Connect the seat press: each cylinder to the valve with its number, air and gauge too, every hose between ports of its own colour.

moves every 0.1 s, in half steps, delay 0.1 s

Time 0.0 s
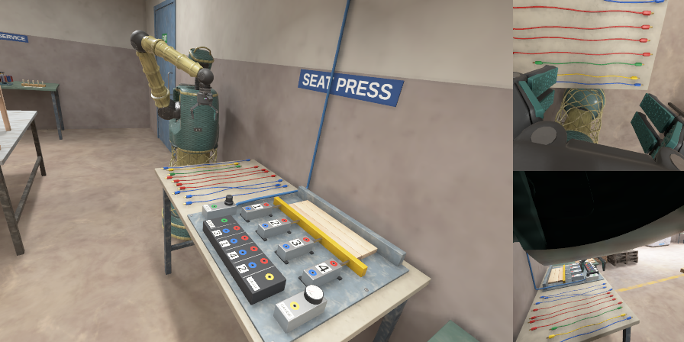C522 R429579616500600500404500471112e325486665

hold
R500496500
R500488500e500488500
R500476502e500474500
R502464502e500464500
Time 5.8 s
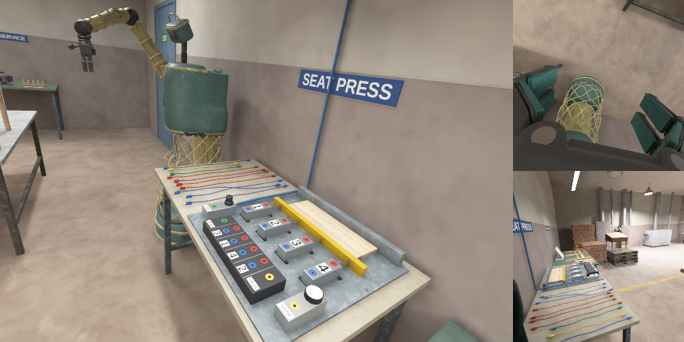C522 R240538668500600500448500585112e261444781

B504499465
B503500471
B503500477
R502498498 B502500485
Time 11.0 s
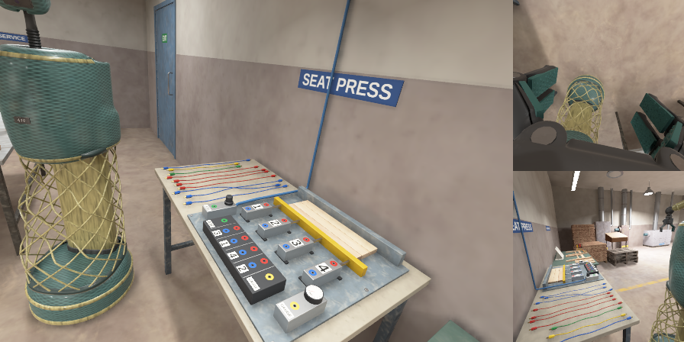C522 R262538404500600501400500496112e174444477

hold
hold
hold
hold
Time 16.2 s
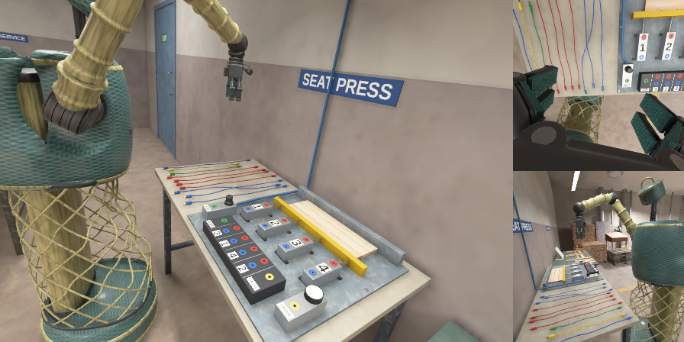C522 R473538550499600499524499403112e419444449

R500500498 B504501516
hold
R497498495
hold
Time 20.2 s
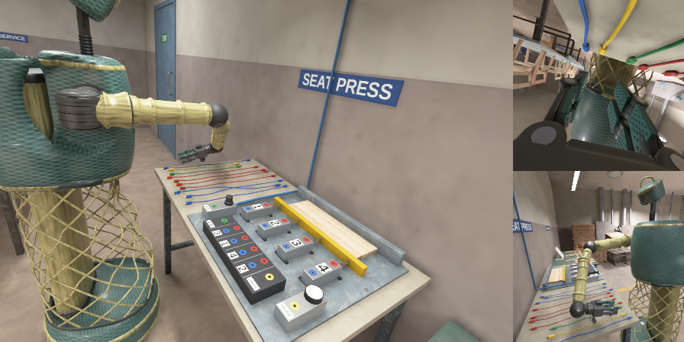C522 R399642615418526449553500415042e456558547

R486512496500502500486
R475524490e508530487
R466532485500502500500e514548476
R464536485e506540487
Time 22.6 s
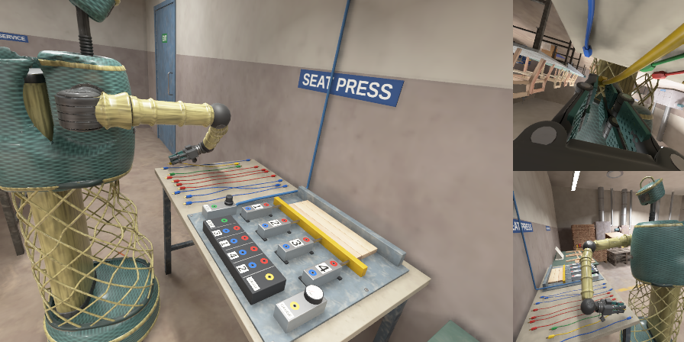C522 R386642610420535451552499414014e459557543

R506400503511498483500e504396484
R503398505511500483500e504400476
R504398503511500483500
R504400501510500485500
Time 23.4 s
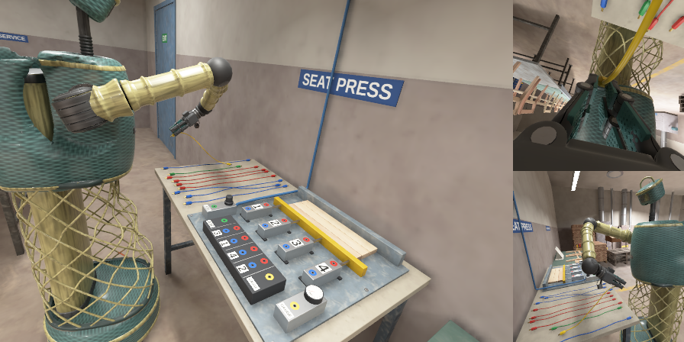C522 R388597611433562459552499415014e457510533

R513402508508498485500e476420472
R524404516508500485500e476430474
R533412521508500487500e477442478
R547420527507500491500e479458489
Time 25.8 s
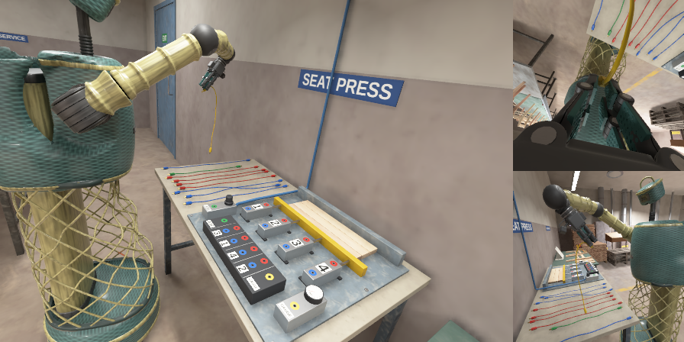C522 R426533630453579461564500423014e441482532

hold
B500500496
B500500484
B500500467
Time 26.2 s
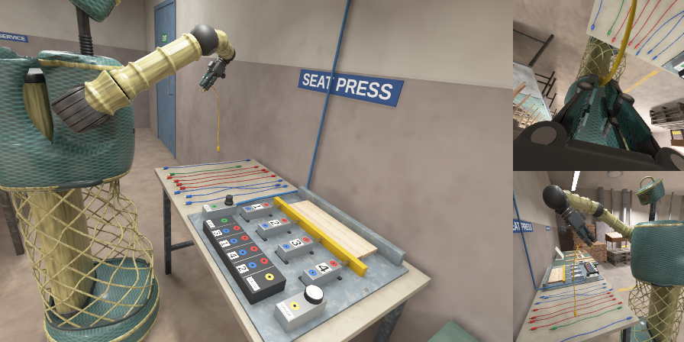C522 R427534629452579461563500422014e441482532

R503498494 B500500452
B500500443
B500500439
R498500500 B500500444
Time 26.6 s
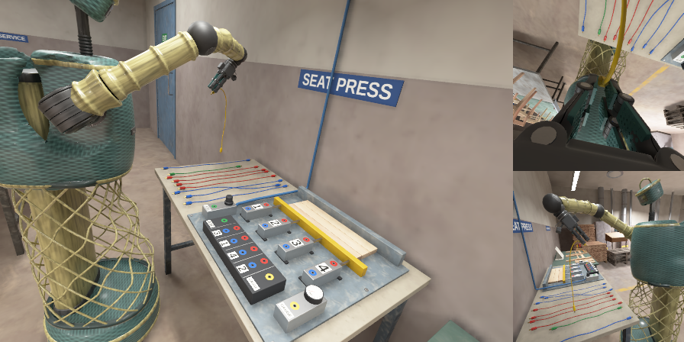C522 R444533611447579469550500413014e443482515

B500500455
B500500471
R499500504 B500500488
R497500506
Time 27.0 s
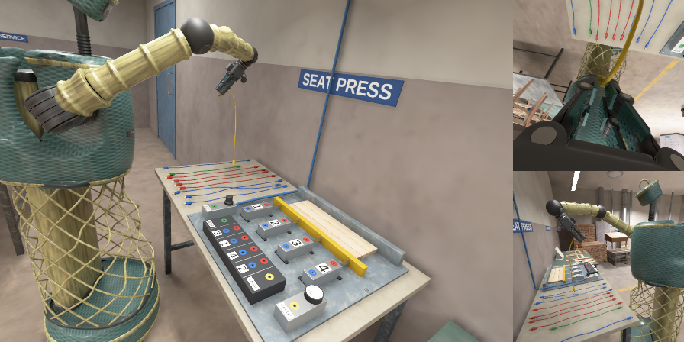C522 R454533595443579476539500408014e442482498

R497500506
hold
hold
hold
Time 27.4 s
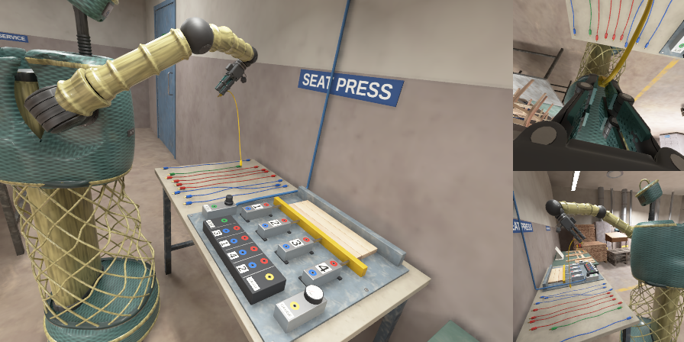C522 R453533596444579476540500408014e441482498

hold
hold
hold
hold
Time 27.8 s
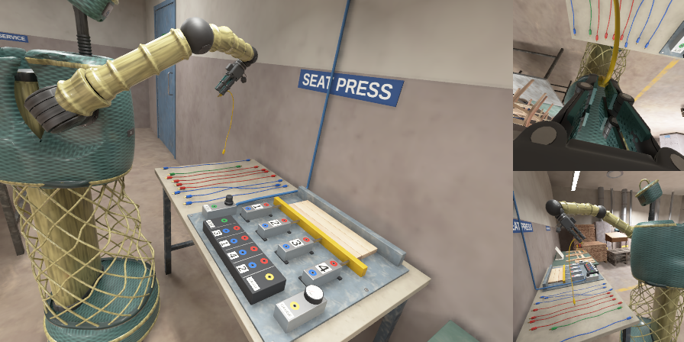C522 R453534596444579476540500408014e441482498

hold
hold
hold
hold
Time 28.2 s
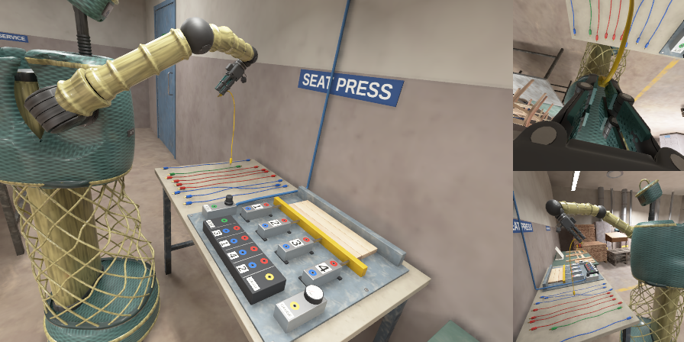C522 R453533596444579476540500408014e441482498

hold
R504500470500492500500
R511500437500482498500
R517498410502476498500e512486433
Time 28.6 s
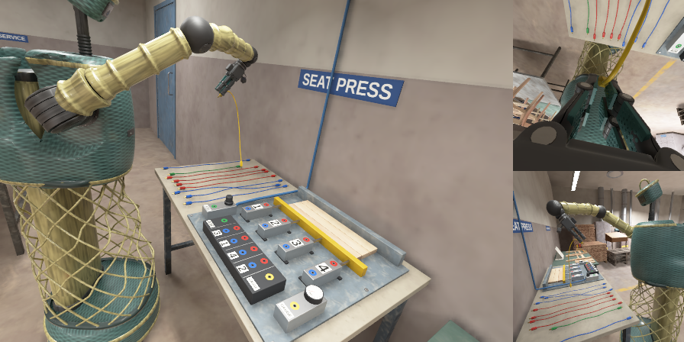C522 R454534592445579473544500410014e442481497

R519498396500472498500
R522500392500470498500e486458431
R519500396500468498500e458430445
R515498397501468496500e440418455
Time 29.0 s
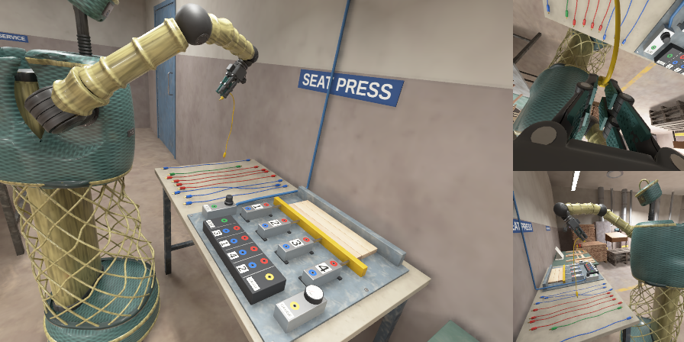C522 R459534569452580464562501421014e442475481

R516498391501466496500e431416458
R516498391501466496500e431424460
R516498391503464496500e434432454
R512498391502462498500e444446443
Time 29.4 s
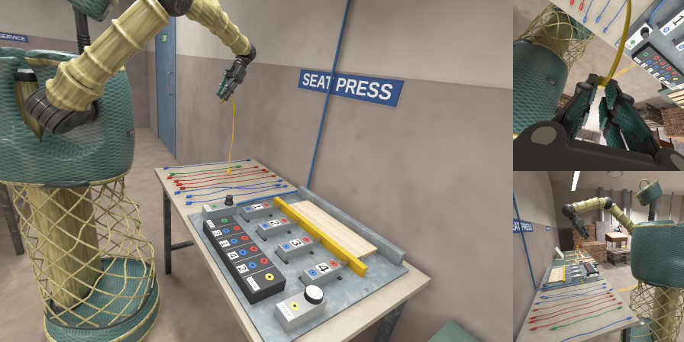C522 R462534545465582454579500439014e429458471

R510496390500462498500e463466424
R510496390501462496500e477482408
R510498390502462498500e479490398
R508498390502462500500e477496396
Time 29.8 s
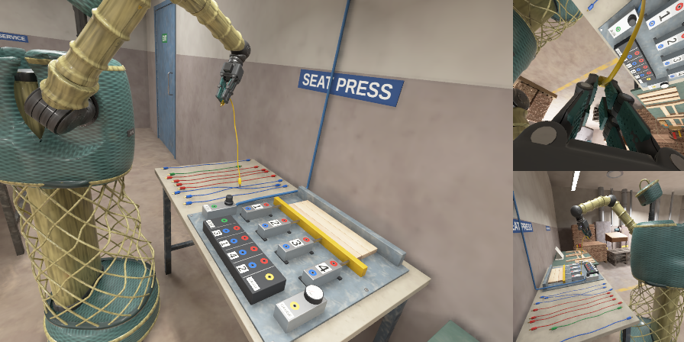C522 R465534521480583448593500464014e420450454

R508498392502462498500e476502391
R510500392502462498500e474506389
R514502393502464500500e472512389
R516504393502468500500e472520391
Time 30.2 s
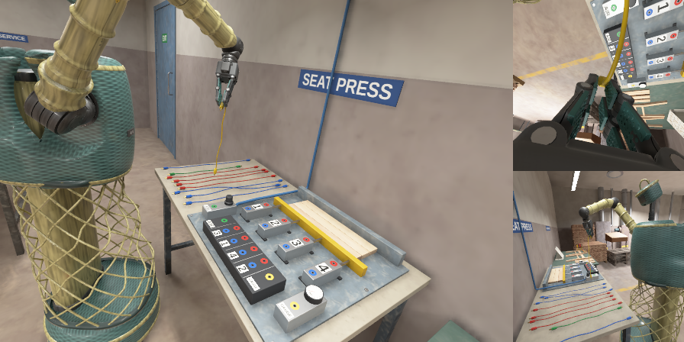C522 R467534496496584446600500492014e415451429

R517508395502470498500e470528390
R521512396502472500500e471534395
R525516397502476500500e472538399
R531522399502480500500e474542405
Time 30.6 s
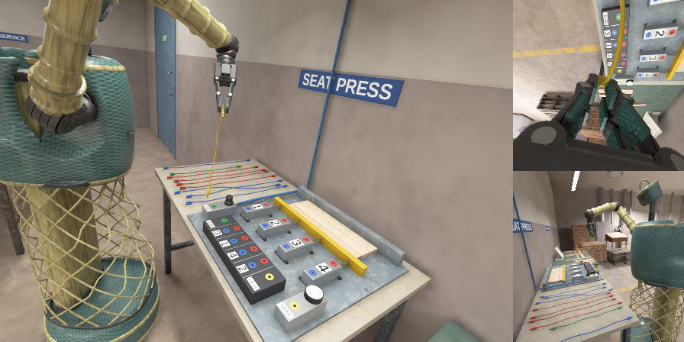C522 R472536473507585448599501515014e409457405

R537526402504482501500e476546414
R542530407504484501500e481550420
R549534412506486501500e486554427
R555536415508488501500e490556434
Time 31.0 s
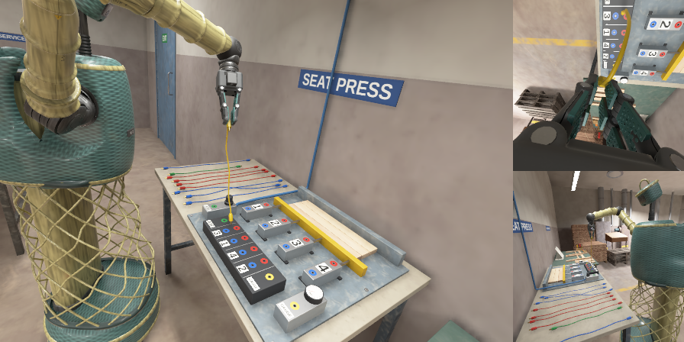C522 R480543452513587453596501528014e404467385

R559536418510488501500e491556440
R560538420512488504500e492556446
R562538422514488504500e495556453
R562540424514490504500e498554457
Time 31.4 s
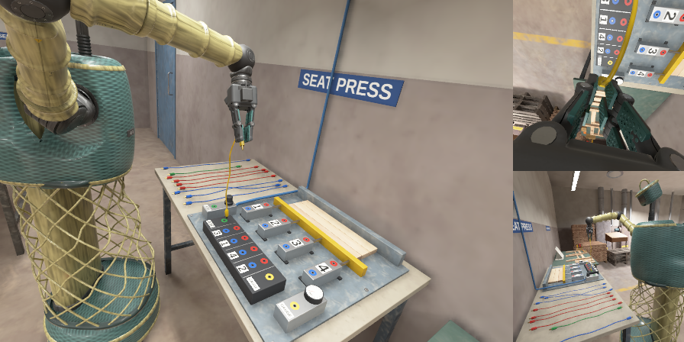C522 R493551433514591462593501537014e402480371

R561546426514490504500e501552464
R559552428514490504500e505552468
R557556430514492504500e506552473
R553562431515494506500e509550477
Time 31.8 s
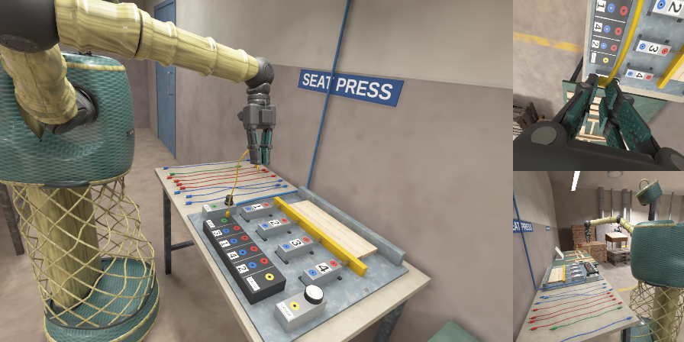C522 R506562417512595473590501544014e402491363

R548568436515496506500e513550482
R545574442515496506500e516550484
R543580444517496507500e520550489
R540584449519496507500e523550493
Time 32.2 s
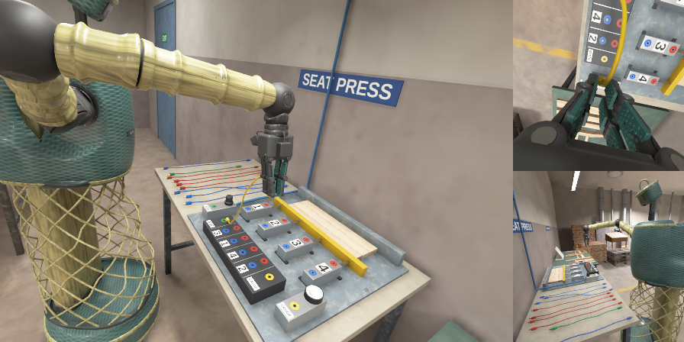C522 R517578402507599485588501547014e405503359

R537588453519496509500e527554496
R537590457519496509500e534554501
R536592463521496509500e538556506
R535594467521498511500e541556512
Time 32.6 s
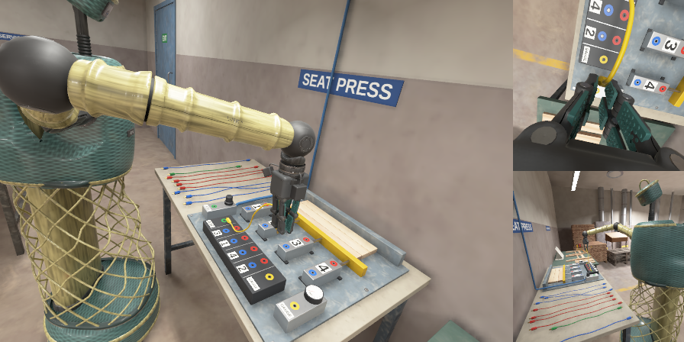C522 R525598392499600500586501550014e411514358

R533596467521498511500e546560517
R533594467521496511500e547564521
R531590466519498509500e549568523
R529572470515500506500e547560525
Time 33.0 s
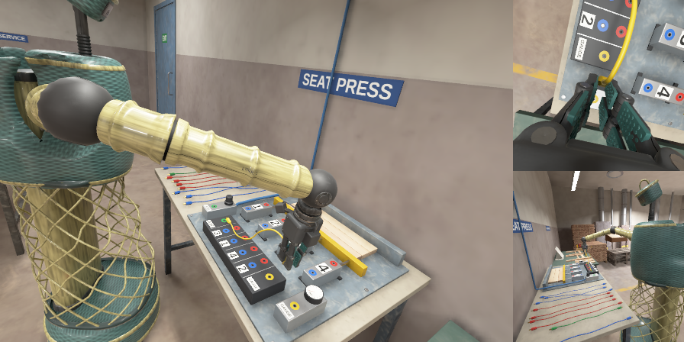C522 R532619383490598516585501552014e421528362

R521552479511500506500e535548523
R511526492
hold
hold
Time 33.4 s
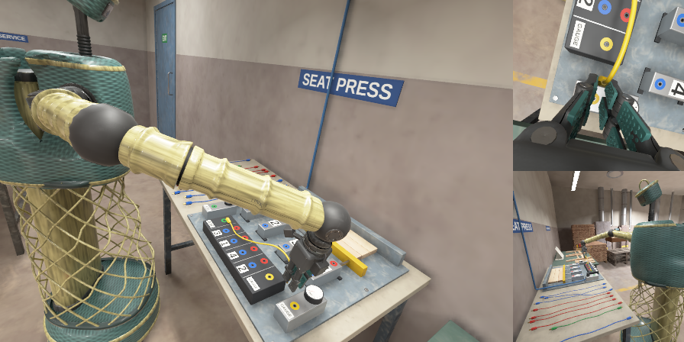C522 R536629379486596522585500552014e429538367

hold
hold
hold
R505506491
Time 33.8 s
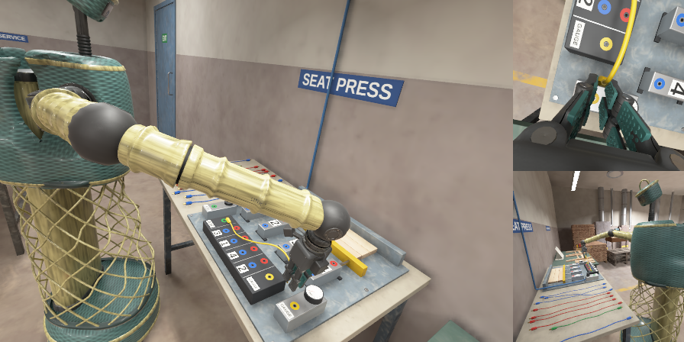C522 R536629379486597522585500552014e429538367

R513512482502500502500
R518520474
R522526473
R520526473502500500500
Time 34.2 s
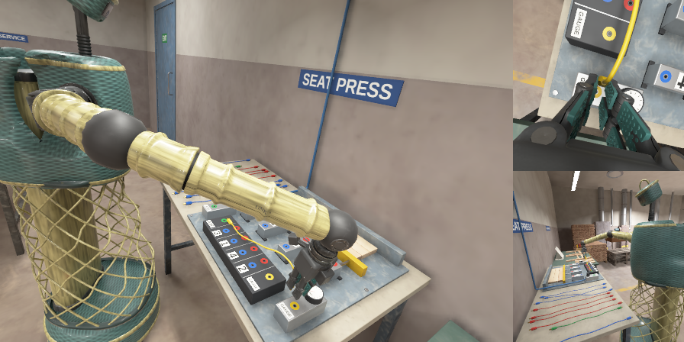C522 R539633375485596523585501552014e432541370

R515524478
R510524485
R505522495
R500518500
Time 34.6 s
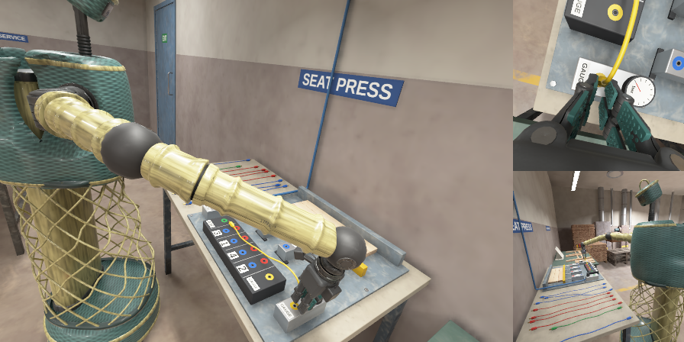C522 R542639370485596524585500552014e437548374

R498514502
R500510502
R500508502
hold
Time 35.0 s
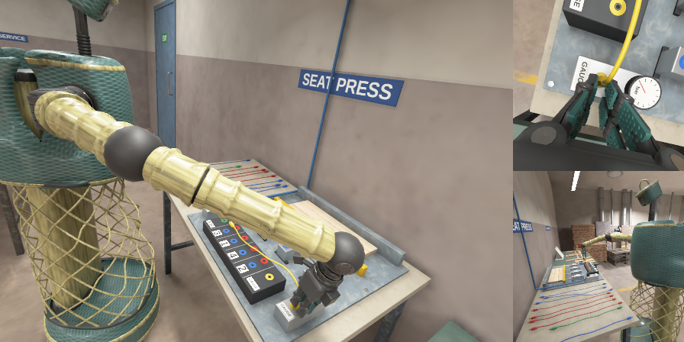C522 R542641370485596524585500552014e438550375

hold
R500514502
R500524502
R500528502
R498532500
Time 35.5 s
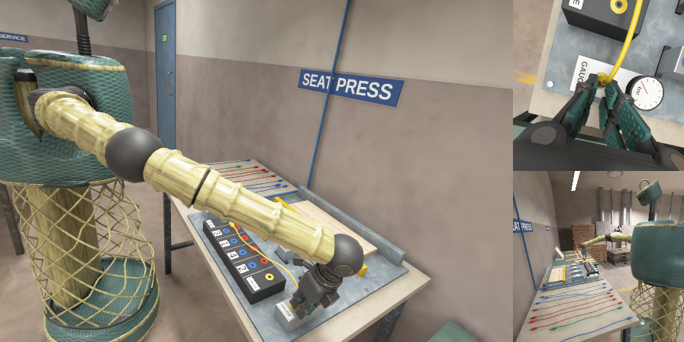C522 R542642370485596525585500552014e438551376

R498538500
R498538500
R498540500
R500538500
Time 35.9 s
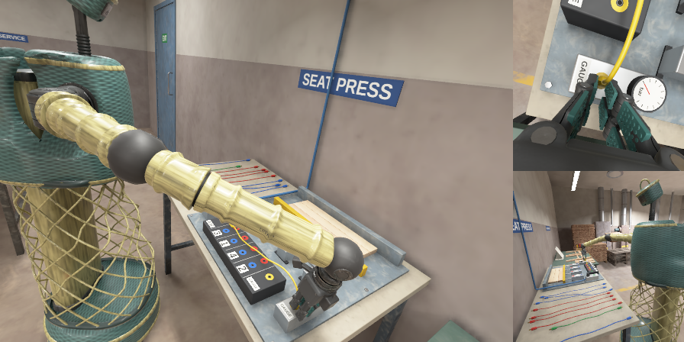C522 R542644370485595526585500552014e439553377

R500526500
R500514502
R502500502
R502490502
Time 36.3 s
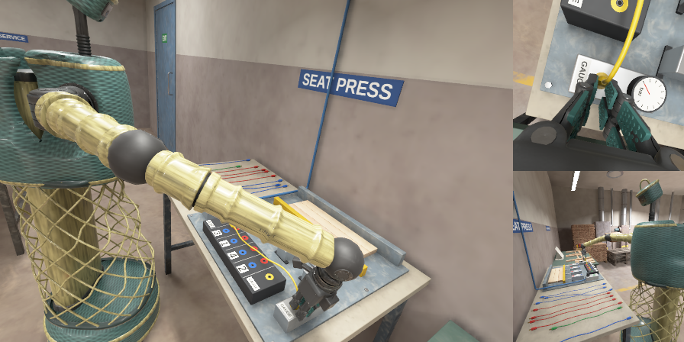C522 R542644370484595526585500552014e439552376

R502488502
hold
R502488502500500500500
hold
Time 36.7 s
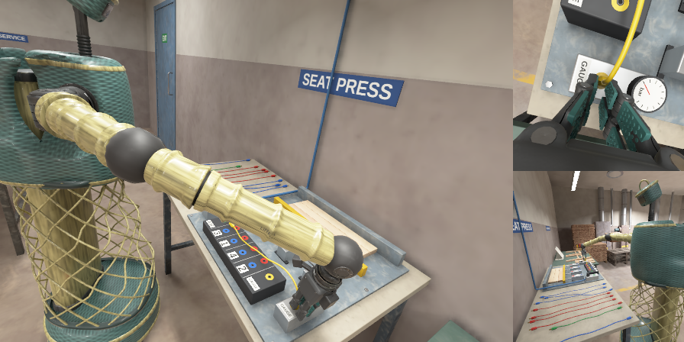C522 R542644370484596524585501553014e438550376

hold
R498496502500500500500
hold
hold
hold
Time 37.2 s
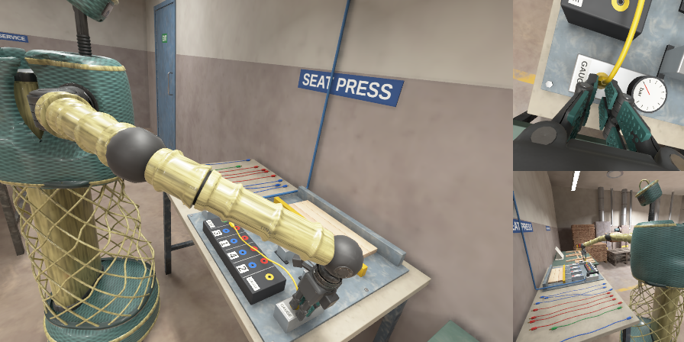C522 R542644370484596524585501553014e438550376

R500498502500500500500
hold
hold
hold
R498498502500500500510
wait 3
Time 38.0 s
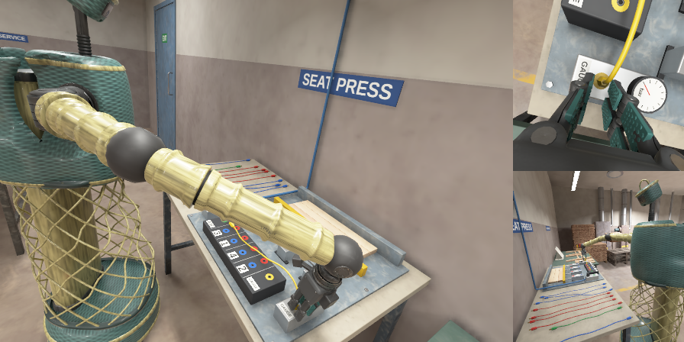C522 R542644370484596524585501553024e438550376

hold
R500478500
R502444500500500500518
R499414504500502498500
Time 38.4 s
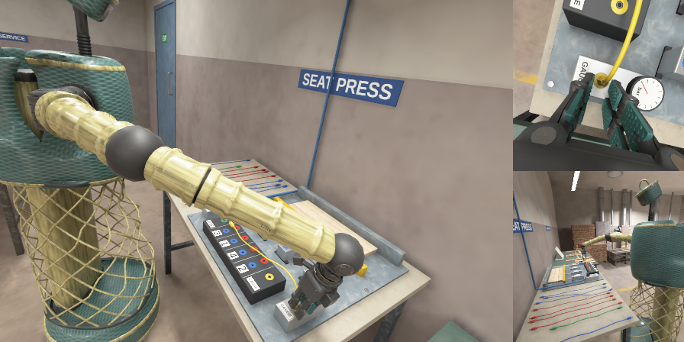C522 R542641370484596524585501553024e438549376

R495400507
R493400509496508497500
R492414515492520497500e464444470
R491432517488528496500
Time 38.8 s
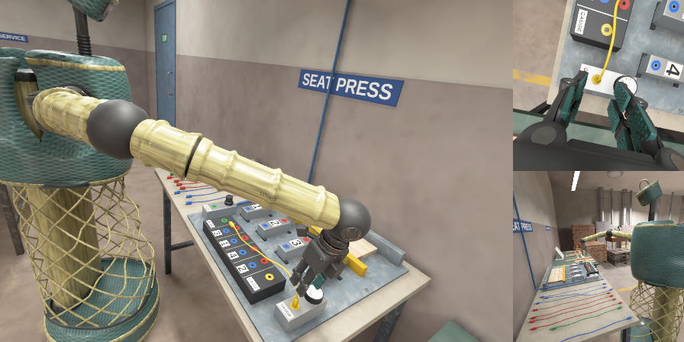C522 R541620371488597522588500548042e433536372

R489444519485534494500
R487454520483538493500
R486458524482540495500
R484466526482540497500
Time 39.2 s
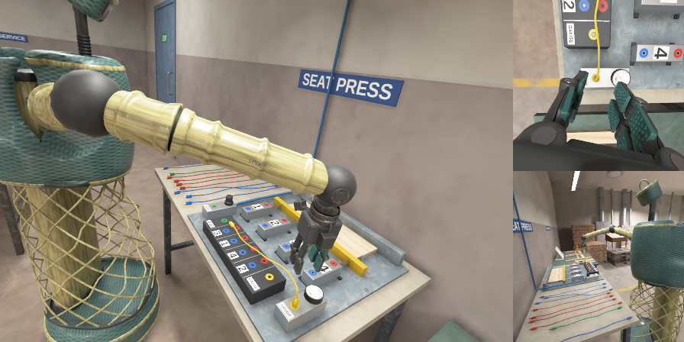C522 R539608375497599512597500523042e424524365

R483472530480540499500e484458500
R481478532480540501500
R479482531482540501500
R479486533481540503500
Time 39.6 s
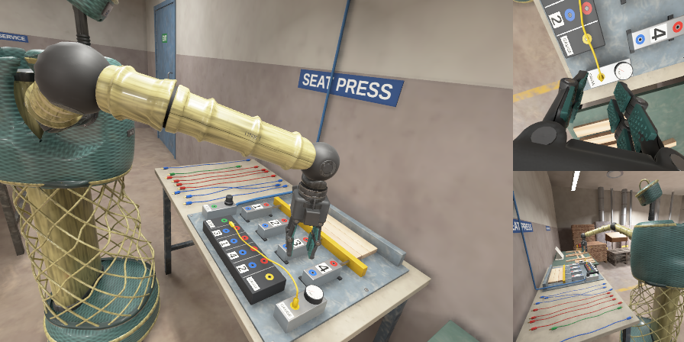C522 R535603381500600498600500492042e420514365

R479490533481540505500
R479496535481540507500
R479500535482542510500e523476536
R479500535482542510500e527480538
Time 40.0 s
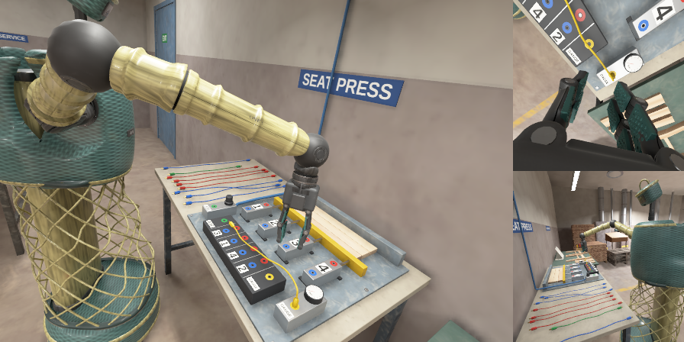C522 R530601389493598484592500461042e422505371

R479502531482540510500e530482541
R479504531484540512500e534488543
R479508533486540514500e536494544
R479508533486540514500e536498544
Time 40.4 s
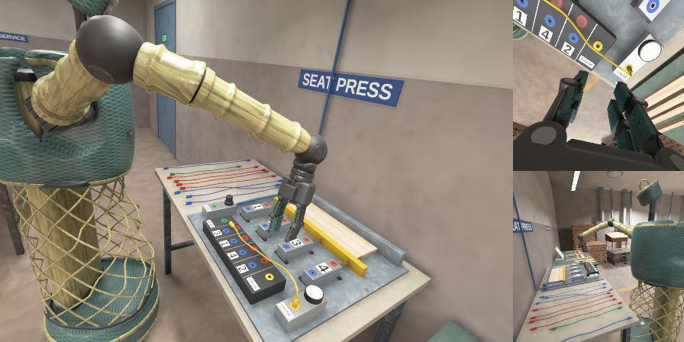C522 R525602395479595476576500435042e428502380

R479508533487540516500e536504542
R477510533489542517500e537512538
R479510531489542517500
R479512531491540519500
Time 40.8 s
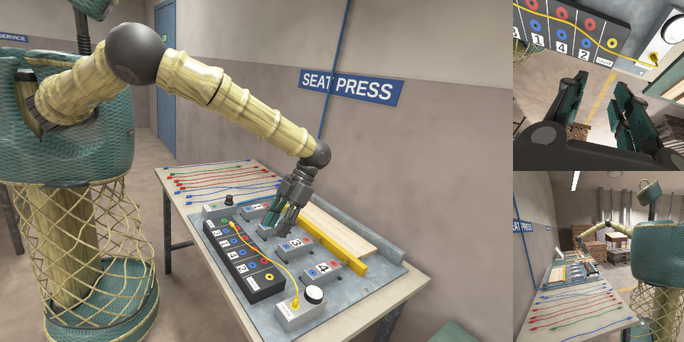C522 R520604402461589477551500414042e436502389

R481512532493540519500
R481512534495540519500
R479512533495540519500
R479512533497540520500e517532507
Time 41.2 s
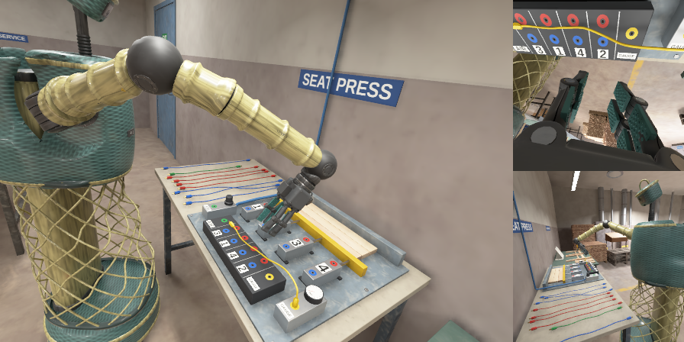C522 R516607409442581487522500403042e442506396

R479512533499540520500
R479512533501540520500
R479514533503542521500
R479514535503542519500
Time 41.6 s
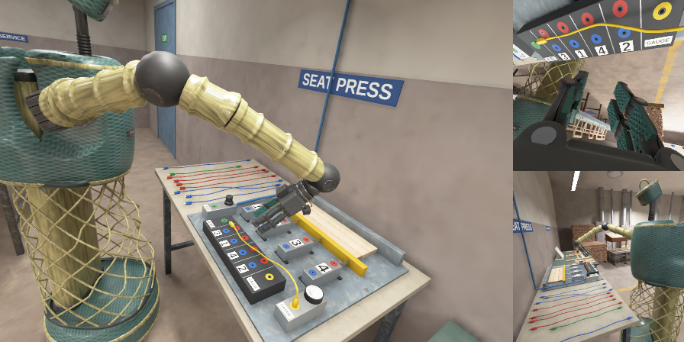C522 R511610417429571506491500400042e446513397

R479514535505540519500
R479512535507540519500
R481514536510540518500e489530468
R480516538510540518500e483528463
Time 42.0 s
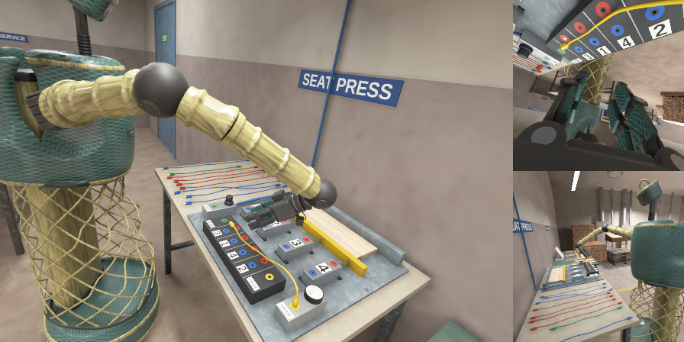C522 R507613425426559531461500408042e446518394

R478516537512540516500e480522461
R478516539512540516500e476520458
R478518539512540516500
R478522541514540512500
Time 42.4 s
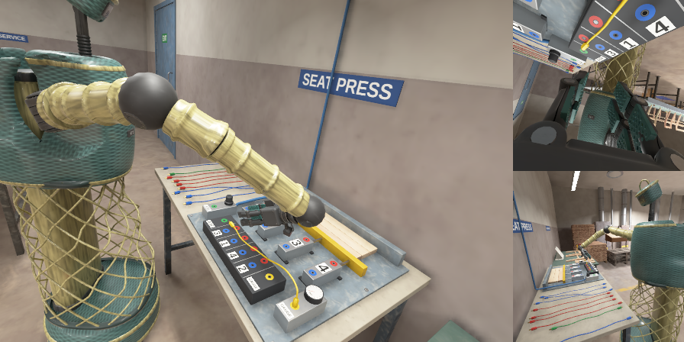C522 R502617433432546557435499424042e442524386

R475526545515538510500
R478530541513530508500
R481530536507520505500
R486522526504512503500
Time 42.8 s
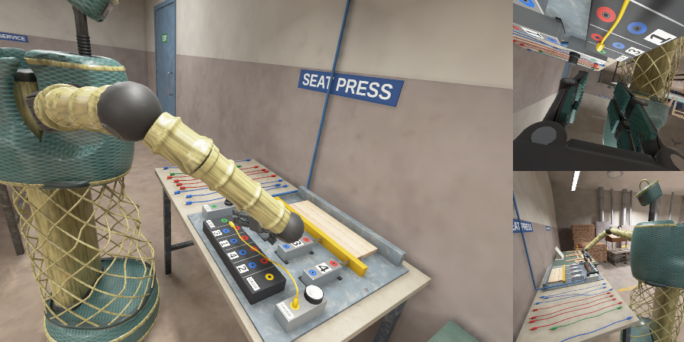C522 R497623442445535576419500442042e436528377

R494510511
hold
R500498502
R500498502500500500486
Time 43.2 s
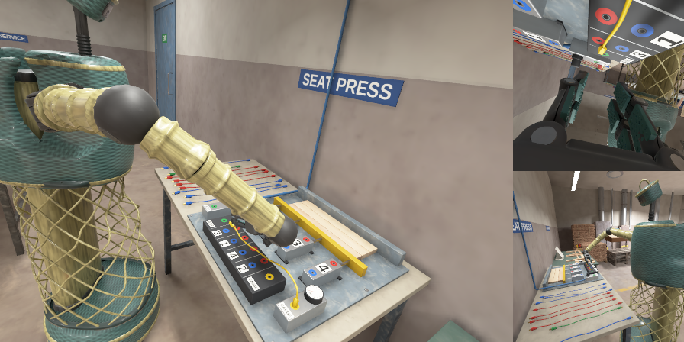C522 R496625444448534578417500445042e435530375

R495508509
R491520521500502500500
R485532530500504500500
R482542538500504500500
